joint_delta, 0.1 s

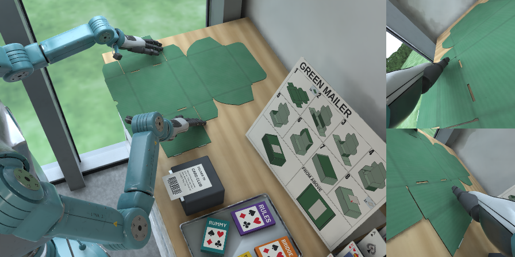R joints 38 15 -49 92 8 -74 43, 530 -72 809, 0 0 -100, 99 12 0, 30, tips 56 104 74, 27 143 98, 4 154 101. L joints 41 22 -21 69 21 -60 13, 627 300 808, 0 0 -100, -100 -3 0, 29, tips 56 -104 74, 27 -143 98, 4 -154 101. Torso joints 317. Base. Camera 96 -745 1908, 37 49 -79, 80 -60 -1

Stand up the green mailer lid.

R481484493543481434529501i501501496m500499501 L480518505540521468493501t500500500i500498496m501501502 B500500500
